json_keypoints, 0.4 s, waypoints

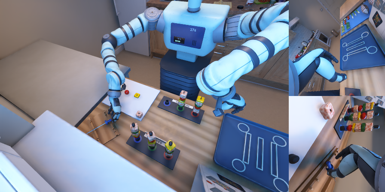R 662 -169 51, 47 -39 -79, 50 86 -13, 26, tips 12 13 105, 12 66 105, 5 36 62. L 497 295 200, -4 -2 -100, 54 -84 0, 27, tips 13 -12 105, 12 -66 105, 5 -36 62. Base. Camera 857 199 634, -52 -38 -77, -51 86 -8
{"right": {"points": [605.6, -121.6, 146.1, 650.8, -188.5, 54.5, 673.4, -149.4, 48.4], "thumb": [12.5, 12.7, 104.6], "index": [12.3, 65.6, 105.0], "middle": [4.8, 36.1, 61.8]}, "left": {"points": [501.2, 297.1, 320.3, 509.4, 275.0, 200.3, 484.0, 314.2, 200.4], "thumb": [12.6, -12.1, 104.5], "index": [12.4, -66.5, 105.3], "middle": [5.0, -36.3, 62.4]}, "base": [0.0, 0.0, 0.000]}

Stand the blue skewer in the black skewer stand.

{"right": {"points": [610.7, -126.2, 129.6, 662.5, -195.3, 43.3, 683.3, -155.2, 35.8], "thumb": [12.5, 12.1, 104.6], "middle": [4.7, 36.2, 61.9]}, "left": {"points": [501.2, 297.4, 320.1, 509.5, 275.1, 200.2, 483.8, 314.6, 200.3], "thumb": [12.3, -11.9, 104.5], "index": [12.4, -66.4, 105.3], "middle": [4.7, -36.5, 62.2]}, "base": [0.1, 0.0, 0.000]}
